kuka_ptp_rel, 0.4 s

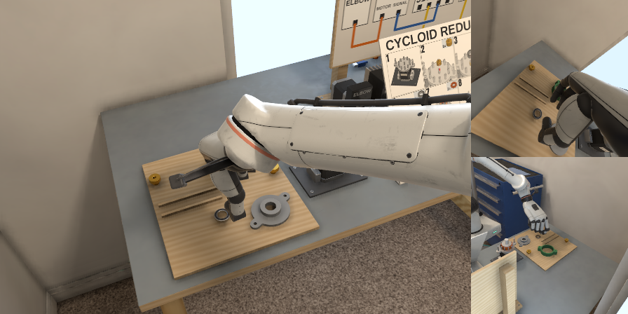R joints -15 -6 120 -39 41 34, 578 91 58, 1 -2 -100, 98 -20 1, 26, tips 23 33 155, 24 100 156, 9 62 105, -14 57 94, -30 56 85. Torso joints 300. Camera 107 315 635, 65 -35 -67, -53 -85 -7

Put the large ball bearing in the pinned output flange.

PTP_REL {A1 -0.92, A2 2.08, A3 1.80, A4 -2.54, A5 -3.33, A6 5.68}
